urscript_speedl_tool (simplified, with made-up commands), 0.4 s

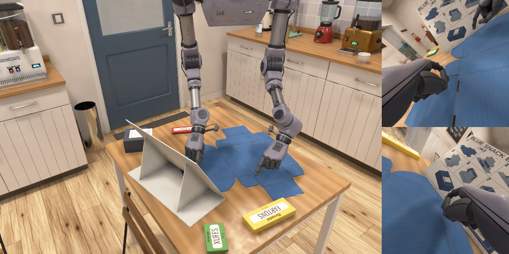R 0 790 1001, -6 97 -23, -25 -24 -94, 0, tips 32 78 95, 26 110 121, 5 40 64, -11 37 59, -27 36 55. L 300 785 934, -13 99 -10, 68 16 71, 0, tips 32 -78 95, 26 -110 121, 5 -40 64, -11 -38 59, -27 -36 55. Base. Camera 810, -2 51 86, 100 4 0

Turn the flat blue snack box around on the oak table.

right: speedl(in_tool([0.000, 0.000, 0.000, 0.00, 0.00, 0.00]), a=5)
right: rq_move(255)
right: set_thumb([0.000, 0.000, 0.000])
right: set_index([0.000, 0.000, 0.000])
right: set_middle([0.000, 0.000, 0.000])
right: set_ring([0.000, 0.000, 0.000])
right: set_little([0.000, 0.000, 0.000])
left: speedl(in_tool([-0.050, -0.055, 0.022, 0.02, -0.06, -0.12]), a=5)
left: rq_move(255)
left: set_thumb([0.000, 0.000, 0.000])
left: set_index([0.000, 0.000, 0.000])
left: set_middle([0.000, 0.000, 0.000])
left: set_ring([0.000, 0.000, 0.000])
left: set_little([0.000, 0.000, 0.000])
set_base([0.000, 0.000, 0.000])
